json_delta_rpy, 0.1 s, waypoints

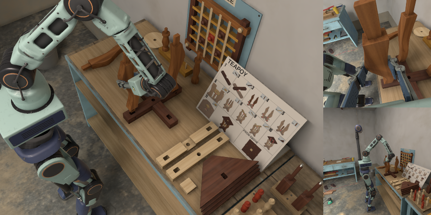R 369 -95 297, -1 79 -61, 100 1 0, 54. Base. Camera -40 -829 1247, 37 46 -81, 79 -61 1

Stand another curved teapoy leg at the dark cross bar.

{"arm": {"position": {"x": -1.1, "y": -0.1, "z": -9.0}, "rotation": {"roll": -0.4, "pitch": 0.0, "yaw": 0.4}, "grip": 0.32}, "base": {"forward": 0.4, "left": -0.2, "turn_left": 0.0}}
